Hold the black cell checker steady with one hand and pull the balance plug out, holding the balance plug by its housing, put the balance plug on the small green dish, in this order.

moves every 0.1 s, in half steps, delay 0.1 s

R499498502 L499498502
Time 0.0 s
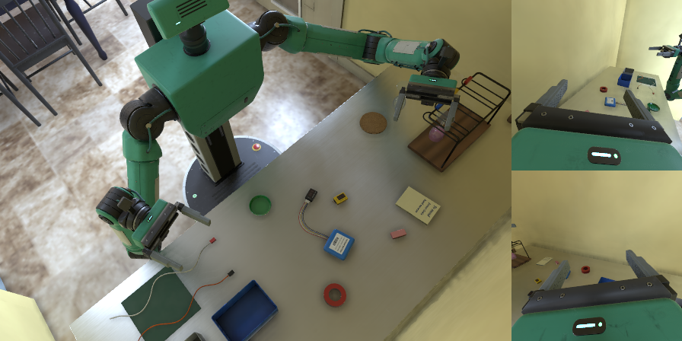C561 R445703319590507456458485411110e377789350 L580704392461507408409513540110e578758511

hold
R497500501
Re500502512 Le497498501
Re501500517 L496500502e496494502
Re502500520 L496500502e493492503
Re501500522 Le493492503
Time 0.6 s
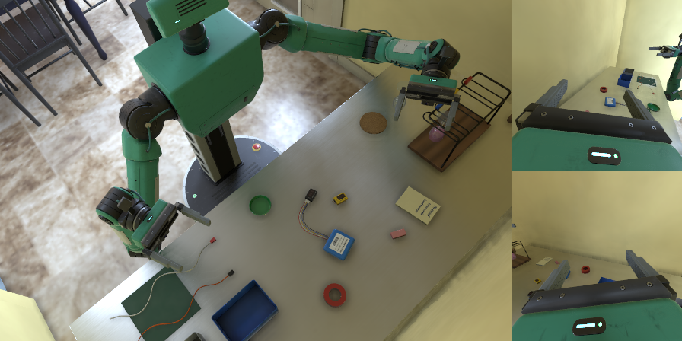C561 R445703319590507456458485411110e377788351 L580704392461507408409513540110e577757512

R499500502e500498526 Le493490503
Re500498531 Le492488505
Re500496533 Le491484506
R499500502e498494537 Le491484506
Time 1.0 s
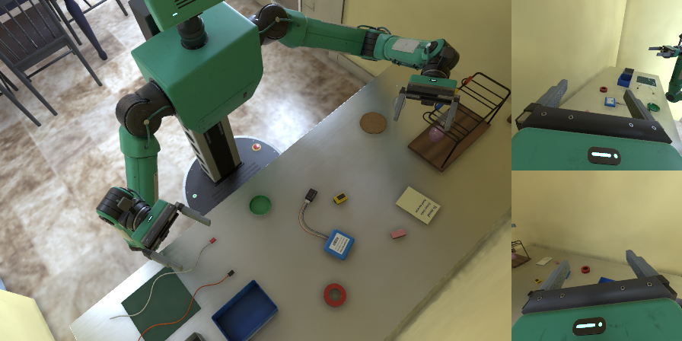C561 R445703319590507456457485411110e376788357 L580704392461507408409513540110e576754514

Re498492541 Le489482507
Re498492544 Le489482507
Re498490544 Le489480507
Re498488544 Le487480506
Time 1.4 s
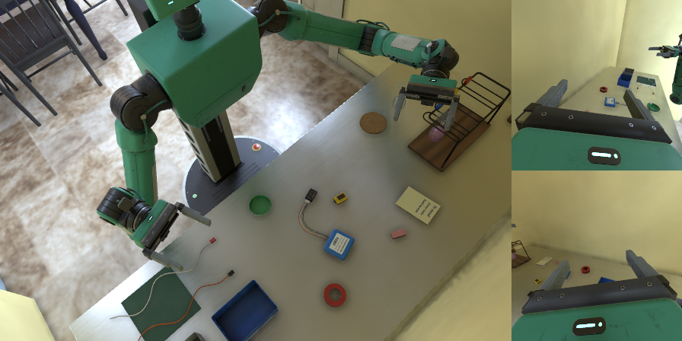C561 R445703319590507456457485411110e376786366 L580704392461507408409513540110e573750516

R499500502e498486544 Le487480506
Re498484544 L496500502e487480506
Re498482544 Le487480506
Re498480544 Le486480503
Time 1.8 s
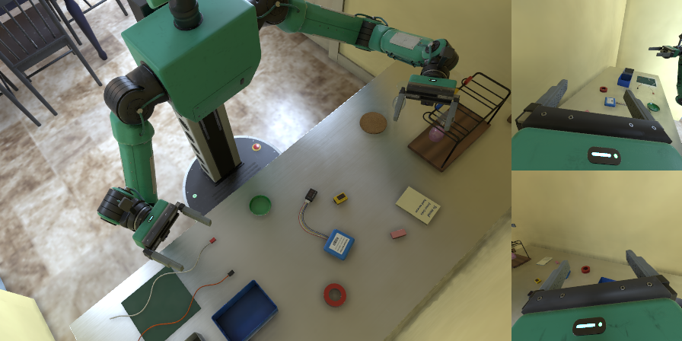C561 R445703319590507456457485411110e375783375 L580704392461507408409513540110e571746518

Re498478544 Le486480503
R499500502500498500500e498476544 Le486478503
Re498474544 Le486478503
Re499474542 Le486478503
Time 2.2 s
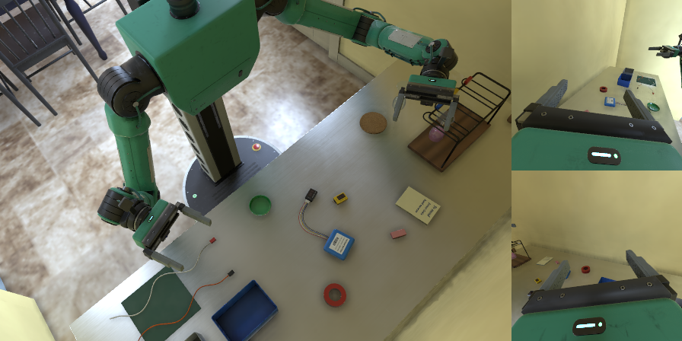C561 R445703319590507456458485411110e375778385 L580704392461507408409513540110e568741519

Re500472540 Le487478501
Re499472539 Le487476501
Re498472537 Le487478501
Re500476531 Le488482500
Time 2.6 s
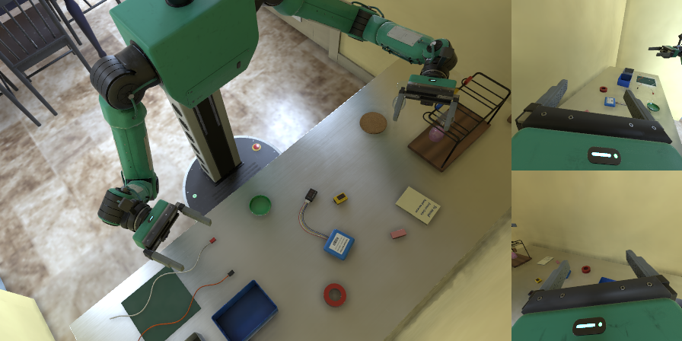C561 R445703319590507456458485411110e374772395 L580704392461507408409513540110e565736520

Re501480522 L496496502e491486499
Re500484514 Le494488498
Re500486512 Le497490498
R499496502
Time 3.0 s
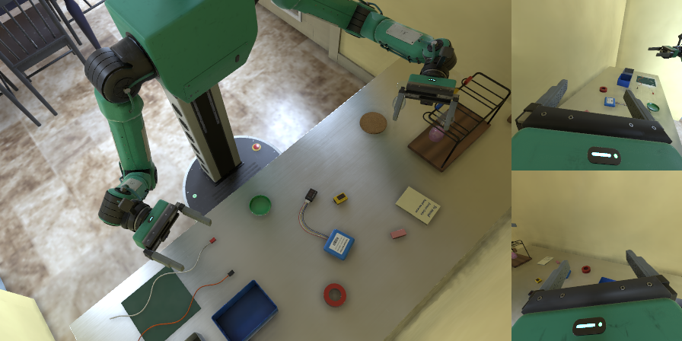C561 R445703319590507456458485411110e374768401 L580704392461507408409513540110e563733521

hold
hold
hold
hold
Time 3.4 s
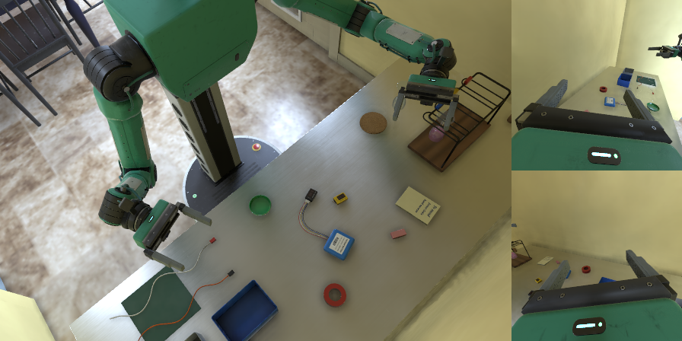C561 R445703319590507456458485411110e374767401 L580704392461507408409513540110e562732521

R504506509500494504500 L487506499504500498493
R512518522498488511495 L473516497509500496485
R520528532498482515500 L460524496513502494500
R526534538498476518500 L452530493516502493493
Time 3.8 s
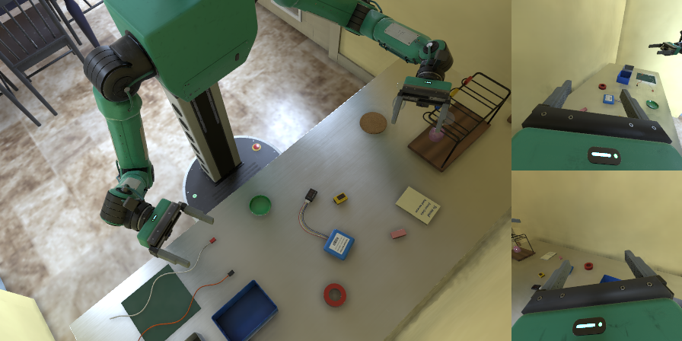C561 R446705321591510460462483409105e372766401 L578706391461510409409513540095e563731522

R528538541497474519500e472486487 L446534492519502493500
R530540543496474521495e476484485 L443538493519502493493
R530542543498472522500e477486476 L443540493519502493500
R529542544498472522500e480488471 L443540493521502492493
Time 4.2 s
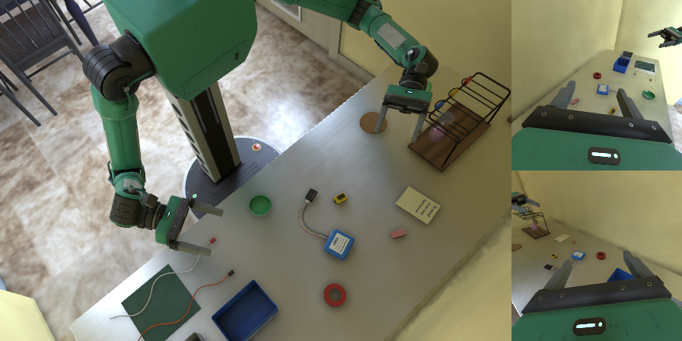C561 R454714331595525480486476404100e366764399 L565715389461526412411512543081e564728524

R527542543498472522500 L446540492521502492500
R527542543498472522495 L448540493520502491492
R525542542498472522500 L446540492520502491500
R525544542498472522500 L445540494519502493493
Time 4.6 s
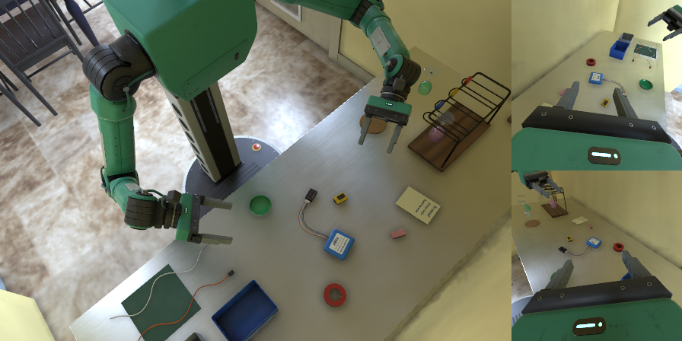C561 R461724340591541499511474404095e362761393 L554724387462542417412510546066e566725523

R525544542496472521500 L447542495519502493500
R524544541496472521496e510490466 L449542494521502492493
R521544542498472522500 L449544491521502492500
R520544539498474522497 L450544492520502491493
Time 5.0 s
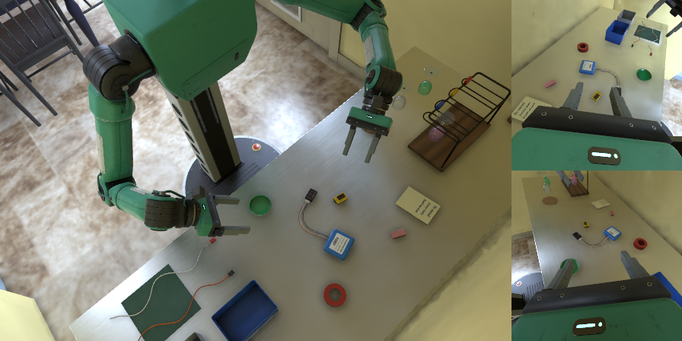C561 R466733348583553515532475409091e361758385 L544733385463554424413508548052e567726518

R520546539498474522500 L450546492520502491500
R519546538497472524500 L452546493519502493500
R519546538496472521500 L452548493520502494500
R518548535496474521500e534496472 L455548493521502492500
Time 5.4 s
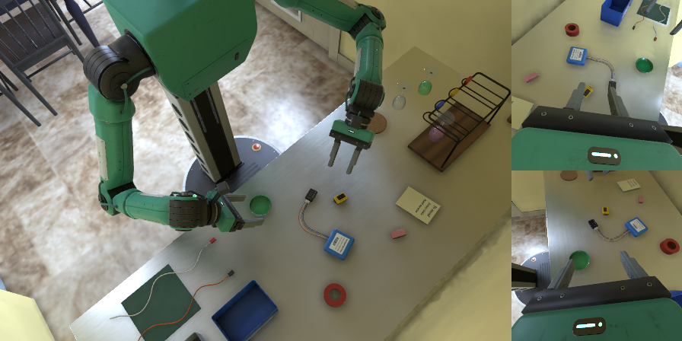C561 R471743357568567530554481418088e365756377 L533743383466567434414506550045e566729509

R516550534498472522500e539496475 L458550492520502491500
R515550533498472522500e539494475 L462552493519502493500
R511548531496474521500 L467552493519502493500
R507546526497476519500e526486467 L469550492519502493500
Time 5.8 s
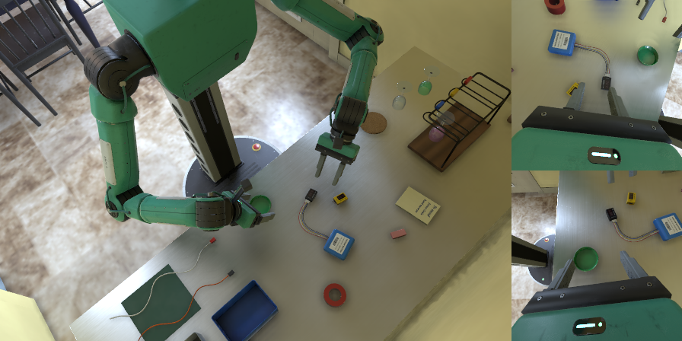C561 R476756365546579541574491434088e372754372 L523757381470579446415502552045e564732500

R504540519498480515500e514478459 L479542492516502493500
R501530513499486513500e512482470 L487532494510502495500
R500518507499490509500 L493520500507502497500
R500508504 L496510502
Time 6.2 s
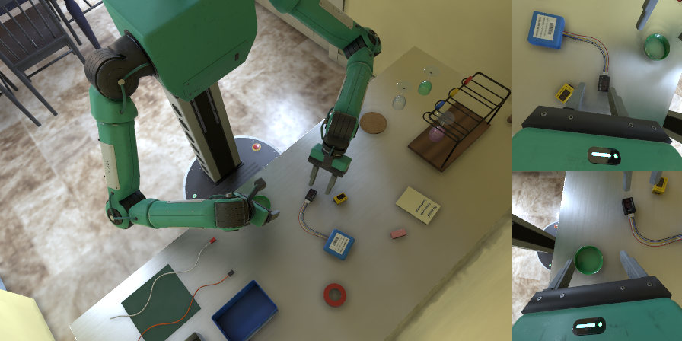C561 R477764368532583545583499444088e376751365 L520765379472585455415501553045e561735492

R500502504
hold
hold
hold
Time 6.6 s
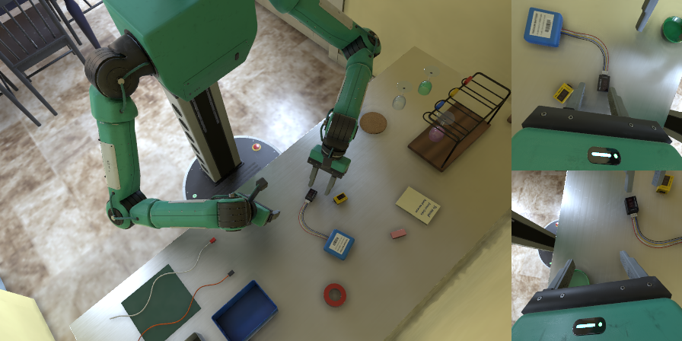C561 R477765369529584546584500446088e376751364 L519767379472585456416500554045e561735491

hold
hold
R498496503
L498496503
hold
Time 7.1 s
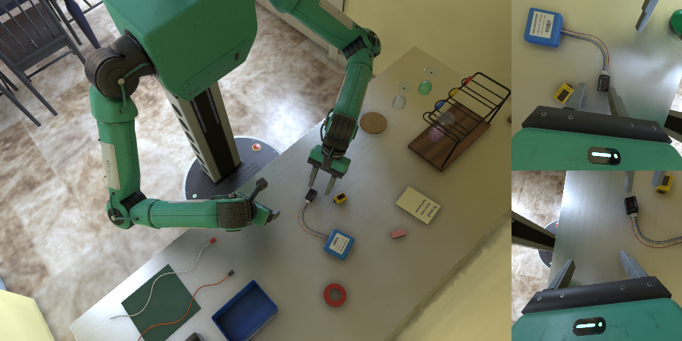C561 R477765369529584546584500446088e376751364 L519767379472585456416500554045e561735491

L499498502
hold
R497498501
R482494498
R464490496500498500500e466482483
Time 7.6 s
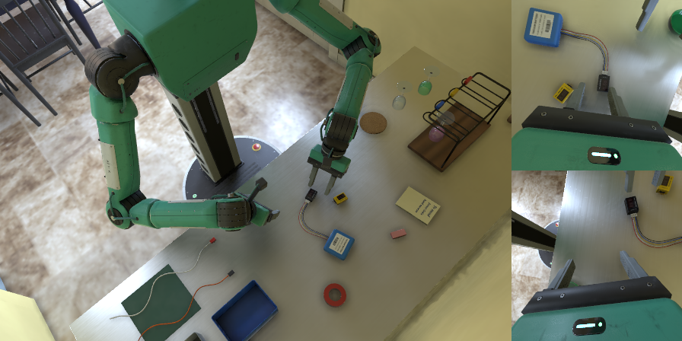C561 R477765369529584546584500446088e376751364 L519766379472585456416500554045e561735491

R448488496e443468474
R435490494500498500500e432468483
R428496495
R430500494500498500500
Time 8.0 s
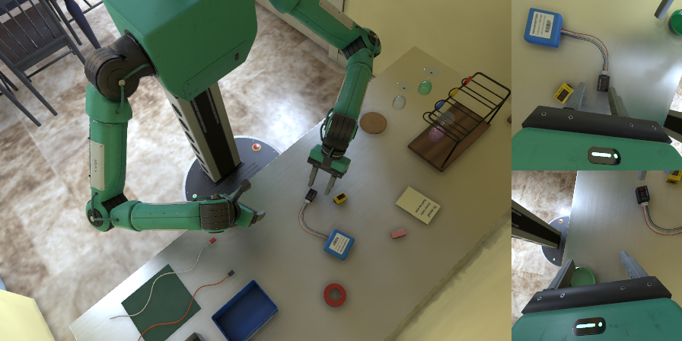C561 R465763367529584546585500447088e364745361 L519766379472585456416500554045e561735491

R442504494
R453506496
R468506499500498500500
R481504500
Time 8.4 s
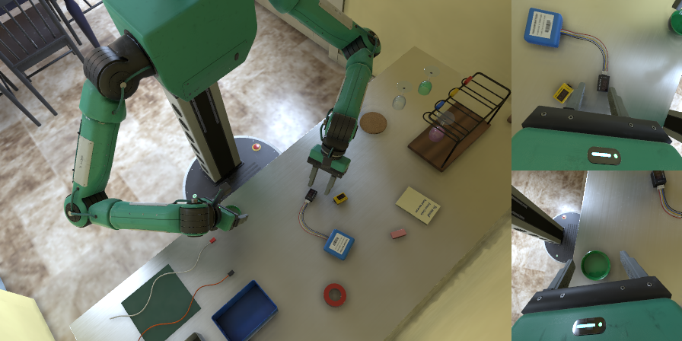C561 R453765366529584546585500448088e351740363 L519766379472585456416500554045e561735491

hold
hold
hold
R496510502
R494522501
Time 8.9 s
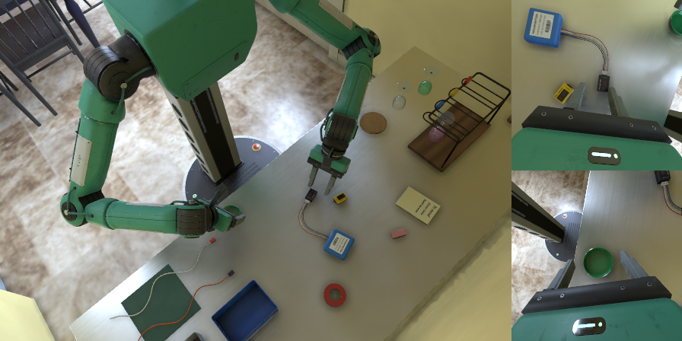C561 R451765366528584546586500448088e348739363 L519766379472585456416500554045e561735491

R494528501e500510512
R497528501501500503500e503510511
R499522502e503506507
R499514502500500500500e502504504
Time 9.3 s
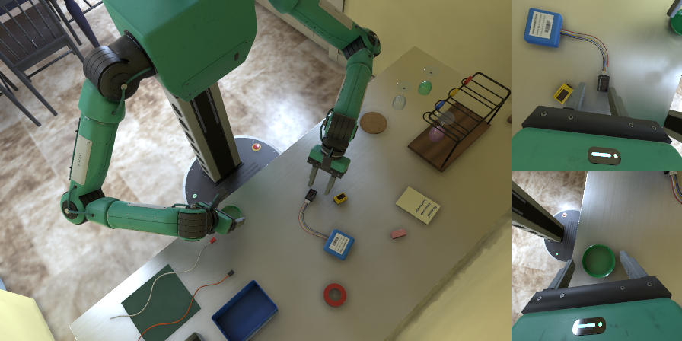C561 R450771366528584547586501448088e347741365 L519766379472585456416500554045e561735491

hold
R499500502
R499498502500500500496
hold
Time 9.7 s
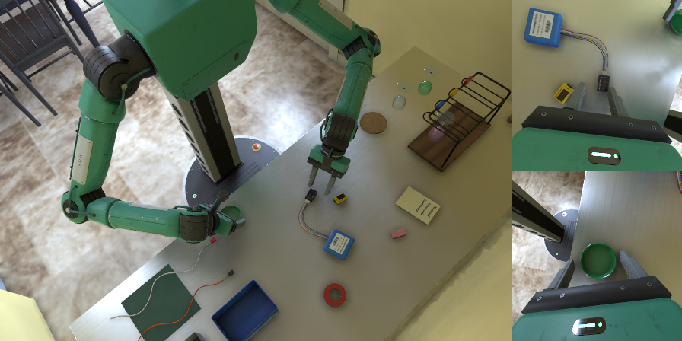C561 R450773366528584547586501448088e347741366 L519766379472585456416500554045e561735491

R499498502500500500496
hold
R501498503498500499496
hold
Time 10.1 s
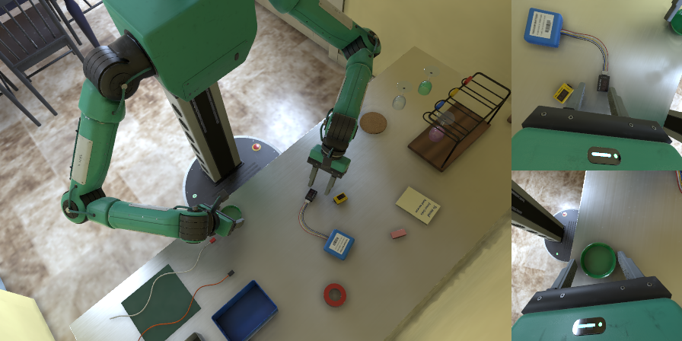C561 R450773366528584547586501448080e347741366 L519766379472585456416500554045e561735491

R499498502500500500496
hold
R499498502500500500496
hold
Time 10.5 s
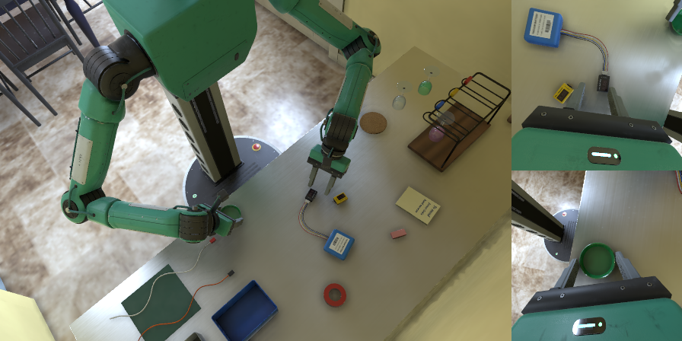C561 R450773366528584547586500448072e347741366 L519766379472585456416500554045e561735491

R501498503500500500496
hold
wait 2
R512498503
R527498505
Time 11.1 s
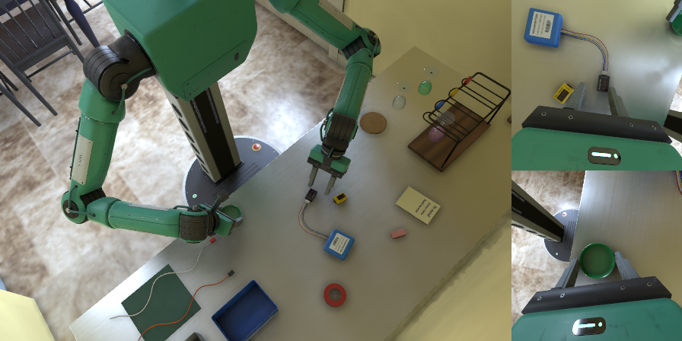C561 R451773366528584547586500448069e347741366 L519766379472585456416500554045e561735491

R543498506
R555500506
R561500508
R565500510
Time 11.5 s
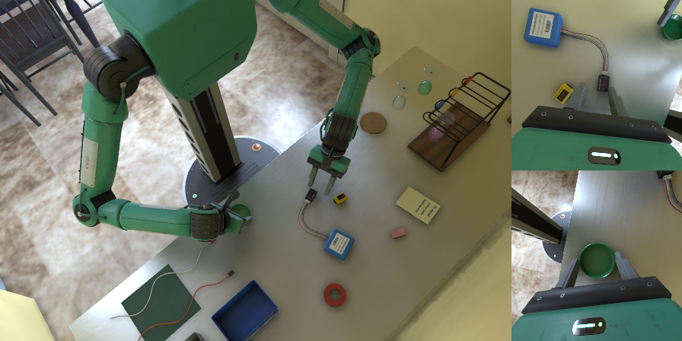C561 R458773366528584547586501449069e356744364 L519766379472585456416500554045e561735491

R567500509
R567500509e572520498
R558498508e564516500
R545500507e550510499
